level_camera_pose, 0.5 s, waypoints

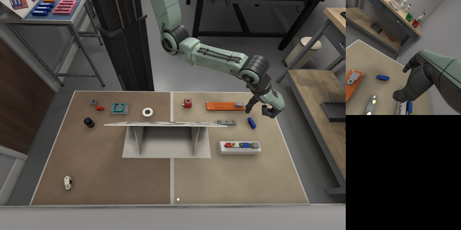R 395 580 359, 1 100 -7, 99 -2 -17, 45, tips 20 10 149, 20 97 150, 8 53 90, -14 48 80. Base. Camera 741, 2 86 50, 100 -2 0
R599645340501600493599498483045t500500500i500500500m500500500r500500500 B500500500

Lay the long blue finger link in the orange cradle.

R609668346506599489599496516021t500518500i500484500
